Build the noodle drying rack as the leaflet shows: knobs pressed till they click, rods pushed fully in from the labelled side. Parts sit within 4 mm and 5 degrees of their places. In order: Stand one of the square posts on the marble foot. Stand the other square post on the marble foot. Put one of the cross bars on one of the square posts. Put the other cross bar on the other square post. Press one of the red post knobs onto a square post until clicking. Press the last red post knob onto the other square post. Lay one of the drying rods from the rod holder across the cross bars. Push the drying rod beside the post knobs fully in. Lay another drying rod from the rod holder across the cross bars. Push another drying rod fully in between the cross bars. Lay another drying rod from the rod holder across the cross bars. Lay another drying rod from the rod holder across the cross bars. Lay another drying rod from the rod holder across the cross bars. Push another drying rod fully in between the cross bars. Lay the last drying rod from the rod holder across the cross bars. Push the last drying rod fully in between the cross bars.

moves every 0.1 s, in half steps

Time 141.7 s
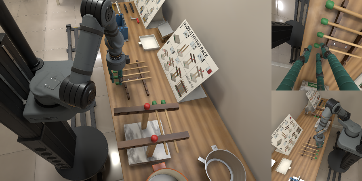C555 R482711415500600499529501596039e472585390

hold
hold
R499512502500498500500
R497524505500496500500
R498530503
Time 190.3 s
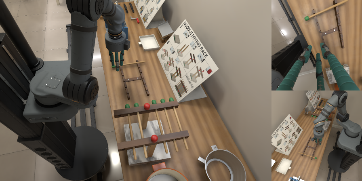C555 R482684421500600498579501561038e467571378

R478532564503464499500
R479534562502464501500
R482538562502466501500
R481542559502466501500
R480542556503464499500
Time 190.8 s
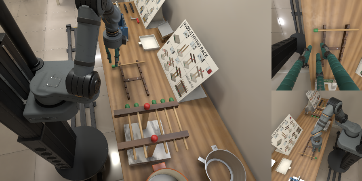C555 R477694438500600498554502584038e468579395

R482542555503466499500
R484544554503468499500
R486546548502472501500
R488546533500480500500
R493546519501488498500
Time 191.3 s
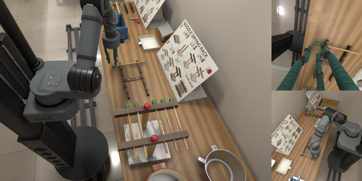C555 R473706449500600498532502595038e466589411

R496538509503494499500
R499526502
hold
R500502500
R500500500
hold
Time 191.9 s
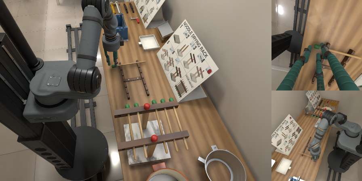C555 R472712451500600499529501596038e466593414

hold
R501512498500498500500
R499524497500496500500
R499530497
R500530500
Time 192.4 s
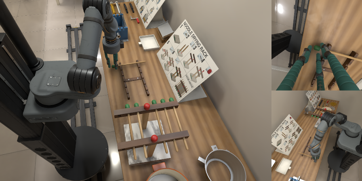C555 R473717450500600499528501596038e467595415

R500524500
R500516500
hold
hold
hold
R500500500500500500462
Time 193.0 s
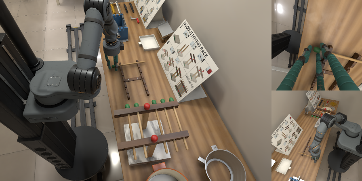C555 R473720450500600499528501596038e467598417

hold
hold
hold
hold
hold
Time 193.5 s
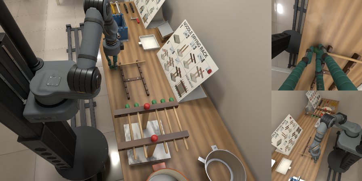C555 R472720451500600499528500596023e467598417

hold
hold
hold
hold
R502474497
R502446494500504500500
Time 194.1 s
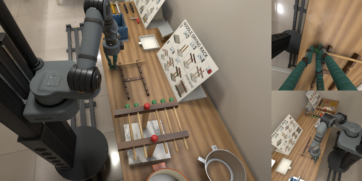C555 R473718450500600499528501596023e467596416

R500430488500514500500
R499430480500526500500
R500438478500534500500
R499446476497536501500
R500450474497538501500
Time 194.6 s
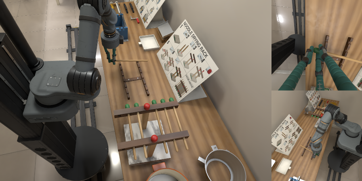C555 R473700445500600500550500586023e466584405

R500452474500538500500
R500456471500536500500
R501458469497536501500
R501460469497538501500
R502462468500538500500
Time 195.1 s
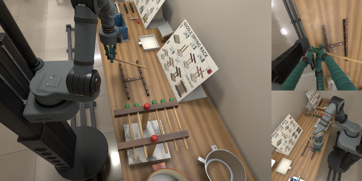C555 R473689438500600500575500566023e465576393

R501466465500536500500
R501468465499536502500
R502470463497536501500
R502470463498536499500
R503472459500538500500
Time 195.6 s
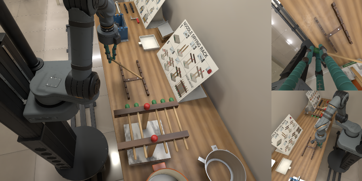C555 R473679428500600500595500532023e463570381

R503472454499538502500
R505474451499536502500
R508476450498536499500
R509476446498536499500
R509476442499536502500
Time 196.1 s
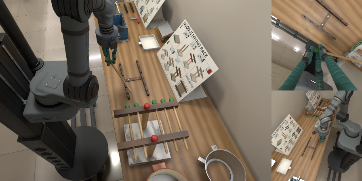C555 R474672416500600501600500501023e461566365

R509478442499536502500
R511480443497532501500
R510486447498526499500
R510490452498518499500
R508494462500510500500
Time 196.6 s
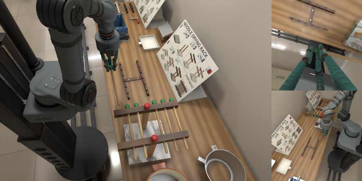C555 R477667400500600501596500471023e458563351

R507498474
R504500486
R502500497497500501500
hold
hold
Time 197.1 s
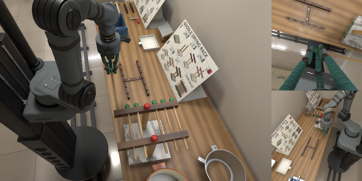C555 R478666395500600500595501468023e458563348

hold
R498500499
R499500497
R503504492
R508508484498502499500
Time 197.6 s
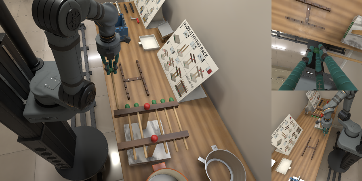C555 R478666395500600500595500469023e457563348

R508506477
R508502472500502500500
R506500473
R505500477
R503500488
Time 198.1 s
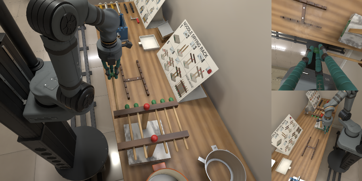C555 R480667388500600500594500467023e456563343

R500500496
hold
hold
R503500481
R509500460
